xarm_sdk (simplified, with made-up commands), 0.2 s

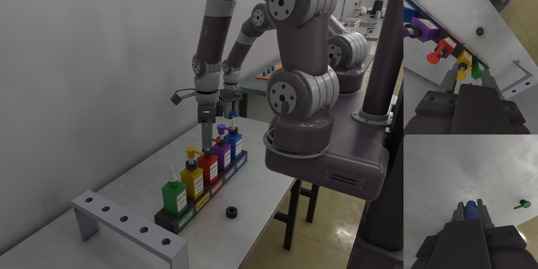R 506 -350 146, 1 0 -100, -56 -83 0, 31. L 344 89 271, 1 1 -100, -52 86 0, 56. Base. Camera -80 731 688, 50 -73 -46, -83 -56 -3
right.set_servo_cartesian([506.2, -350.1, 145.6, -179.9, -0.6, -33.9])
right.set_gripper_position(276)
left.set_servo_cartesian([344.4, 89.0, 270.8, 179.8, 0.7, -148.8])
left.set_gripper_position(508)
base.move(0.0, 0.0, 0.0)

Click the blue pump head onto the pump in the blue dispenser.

right.set_servo_cartesian([485.0, -317.3, 185.5, -179.7, 0.1, -31.8])
right.set_gripper_position(189)
left.set_servo_cartesian([303.0, 82.8, 255.3, 180.0, 0.2, -133.3])
base.move(0.1, -0.1, 0.0)
